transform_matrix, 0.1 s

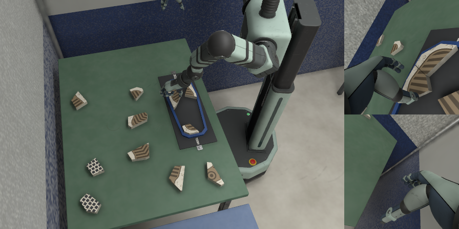R 460 -218 212, -1 0 -100, 100 0 -1, 81, tips 13 -10 103, 18 89 104, 3 90 105, -11 90 102. L 435 202 47, -1 -1 -100, -100 3 1, 62, tips 13 -2 104, 20 -77 105, 5 -77 105, -8 -34 56. Base. Camera 378 1122 1178, 4 -58 -81, -100 -7 0
right matrix: -0.001 1.000 -0.008 0.460 1.000 0.001 0.000 -0.218 0.000 -0.008 -1.000 0.212; gripper: 0.081; thumb: 0.013 -0.010 0.103; index: 0.018 0.089 0.104; middle: 0.003 0.090 0.105; ring: -0.011 0.090 0.102
left matrix: -0.029 -1.000 -0.011 0.435 -1.000 0.029 -0.006 0.202 0.006 0.011 -1.000 0.047; gripper: 0.062; thumb: 0.013 -0.002 0.104; index: 0.020 -0.077 0.105; middle: 0.005 -0.077 0.105; ring: -0.008 -0.034 0.056
base: 0.000 0.000 0.000

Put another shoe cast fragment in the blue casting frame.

right matrix: -0.001 1.000 -0.007 0.459 1.000 0.001 0.001 -0.218 0.001 -0.007 -1.000 0.212
left matrix: 0.093 -0.996 -0.002 0.468 -0.996 -0.093 -0.006 0.196 0.006 0.003 -1.000 0.071
